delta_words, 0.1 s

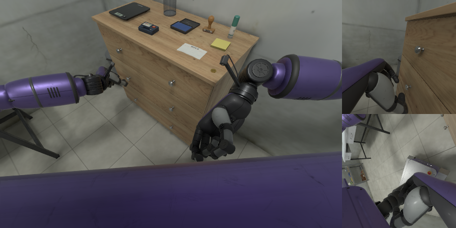R 108 413 105, -31 -10 -94, -44 90 5, 26, tips 29 45 196, 29 119 197, 11 76 130, -17 71 116, -37 68 104. L -356 681 745, 43 75 51, 75 1 -66, 27, tips 29 -44 196, 29 -119 198, 11 -76 130, -17 -71 115, -37 -68 104. Camera 1226, 0 84 55, 100 0 0

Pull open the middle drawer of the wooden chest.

R left 38 down 40 near 9 cw 6 tipleft 2 open 1t500500500i500500500m500500500r500500500l500500500 L left 11 down 12 away 13 tipaway 2 tipright 3 close 1t500500501i500500500m500500501r500501500l500500500
